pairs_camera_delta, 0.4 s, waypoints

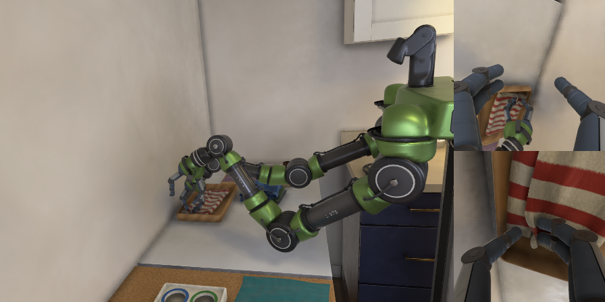R -157 250 1405, -18 94 28, 98 18 2, 20, tips 0 -19 145, 12 18 146, -12 18 146. L -151 159 1134, -27 88 39, -96 -28 -2, 70, tips 0 44 146, 12 -42 146, -12 -43 147. Base. Camera 644, -9 -96 -27

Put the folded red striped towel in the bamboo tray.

R: position x=+0 y=-3 z=-5 rotation rx=+0.7 ry=-4.2 rz=+14.6 grip=+1 thumb thumb_x=+0 thumb_y=+0 thumb_z=+0 index index_x=+0 index_y=+0 index_z=+0 middle middle_x=+0 middle_y=+0 middle_z=+0 | L: position x=+0 y=+0 z=+0 rotation rx=+0.0 ry=+0.5 rz=+0.2 grip=+1 thumb thumb_x=+0 thumb_y=+1 thumb_z=+0 index index_x=+0 index_y=-1 index_z=+0 middle middle_x=+0 middle_y=+0 middle_z=+0 | base forward=+0 left=+0 turn_left=+0.0
